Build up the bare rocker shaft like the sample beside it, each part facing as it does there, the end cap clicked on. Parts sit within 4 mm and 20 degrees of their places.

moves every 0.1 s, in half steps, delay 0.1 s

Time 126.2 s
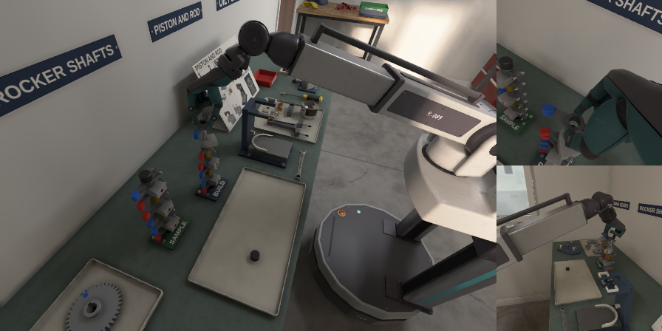C546 R472587371494593464402500517006t515526622i516564622m507532571r492528564l483530557e527550387

R555516487500498500500
R561544485500496500500
R558568483
R554590485499496498500
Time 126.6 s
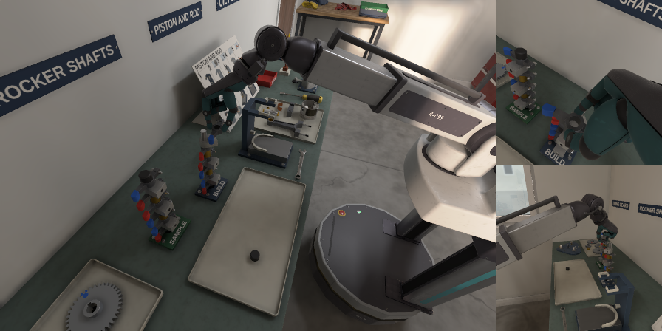C546 R482591367494593464401499516006t515526622i516564622m507532571r492528564l483530557e537554385

R551608488499494498500
R544614491
R538616492500496500500
R532618494500496500500
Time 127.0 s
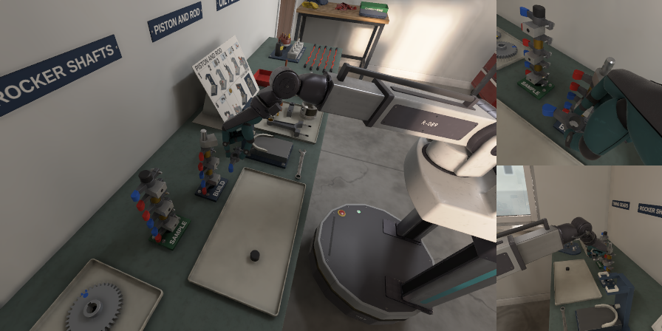C546 R492610364495593464401500513007t515526622i516564622m507532571r492528564l483530557e549573383

R526618494500496500500
R520612496
R513598499500498500500
R505572502502498499500
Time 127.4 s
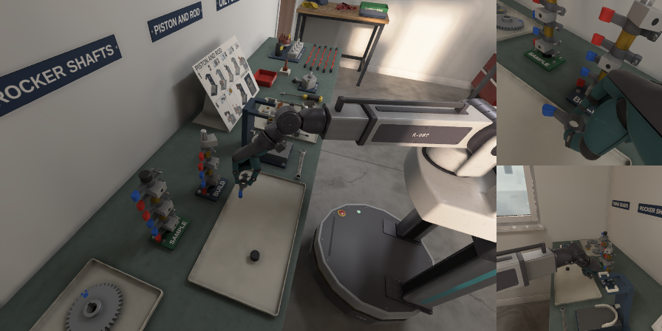C546 R499640362496593463401500510007t515526622i516564622m507532571r492528564l483530557e555595382

R501546502
R501522502
R501504502
hold
